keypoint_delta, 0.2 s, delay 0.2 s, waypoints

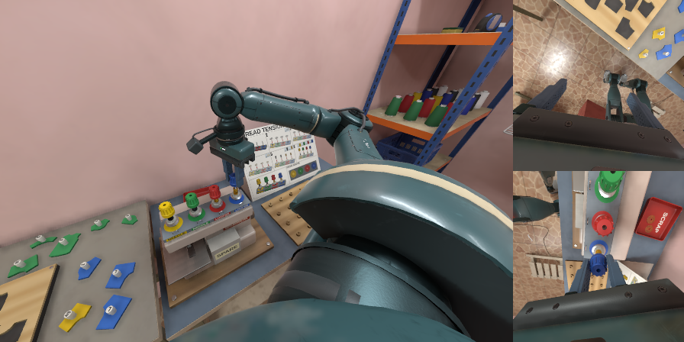R -60 302 363, 0 100 0, -78 0 63, 29. L -436 229 -158, 0 100 0, 63 0 78, 110. Base. Head -51 37. Camera 1341, 0 60 80, 100 0 0

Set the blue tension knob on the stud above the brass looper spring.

R500499499478500518522500482 L500500500 B500501500 E501500
